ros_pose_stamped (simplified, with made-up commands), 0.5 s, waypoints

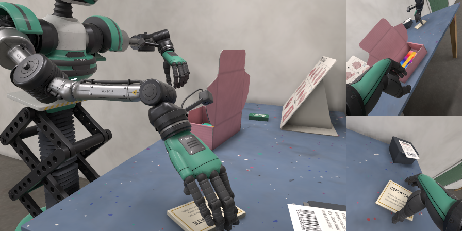R 765 -337 808, 8 10 -99, 87 -49 2, 96, tips 15 -14 122, 21 108 123, 4 108 125, -13 108 121, -28 104 102. L 423 197 936, 8 -5 -100, -86 51 -10, 30, tips 15 -24 125, 21 -69 126, 4 -70 125, -12 -69 121, -28 -71 109. Base. Camera 904 -760 1089, -43 87 -25, 89 45 1
right_pose: {position: {x: 0.7649, y: -0.3371, z: 0.8081}, orientation: {x: -0.861, y: -0.505, z: -0.059, w: 0.021}}
right_gripper: {position: 0.0960}
right_thumb: {thumb_x: 0.0149, thumb_y: -0.0140, thumb_z: 0.1224}
right_index: {index_x: 0.0211, index_y: 0.1076, index_z: 0.1235}
right_middle: {middle_x: 0.0039, middle_y: 0.1078, middle_z: 0.1248}
right_ring: {ring_x: -0.0129, ring_y: 0.1082, ring_z: 0.1212}
right_little: {little_x: -0.0278, little_y: 0.1040, little_z: 0.1024}
left_pose: {position: {x: 0.4230, y: 0.1973, z: 0.9361}, orientation: {x: -0.495, y: 0.868, z: -0.042, w: 0.024}}
left_gripper: {position: 0.0301}
left_thumb: {thumb_x: 0.0153, thumb_y: -0.0244, thumb_z: 0.1246}
left_index: {index_x: 0.0207, index_y: -0.0694, index_z: 0.1258}
left_middle: {middle_x: 0.0042, middle_y: -0.0696, middle_z: 0.1253}
left_ring: {ring_x: -0.0123, ring_y: -0.0694, ring_z: 0.1214}
left_little: {little_x: -0.0278, little_y: -0.0714, little_z: 0.1093}
base: {forward: 0.0000, left: 0.0000, turn_left: 0.000}

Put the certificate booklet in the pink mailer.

right_pose: {position: {x: 0.7646, y: -0.3370, z: 0.7891}, orientation: {x: -0.861, y: -0.505, z: -0.059, w: 0.020}}
right_thumb: {thumb_x: 0.0149, thumb_y: -0.0142, thumb_z: 0.1229}
right_index: {index_x: 0.0211, index_y: 0.1077, index_z: 0.1236}
right_middle: {middle_x: 0.0038, middle_y: 0.1074, middle_z: 0.1245}
right_little: {little_x: -0.0284, little_y: 0.1061, little_z: 0.1010}
left_pose: {position: {x: 0.4229, y: 0.1973, z: 0.9361}, orientation: {x: -0.495, y: 0.868, z: -0.042, w: 0.024}}
left_gripper: {position: 0.0299}
left_thumb: {thumb_x: 0.0152, thumb_y: -0.0245, thumb_z: 0.1246}
left_ring: {ring_x: -0.0122, ring_y: -0.0696, ring_z: 0.1214}
left_little: {little_x: -0.0279, little_y: -0.0708, little_z: 0.1093}
base: {forward: 0.0000, left: -0.0002, turn_left: 0.000}
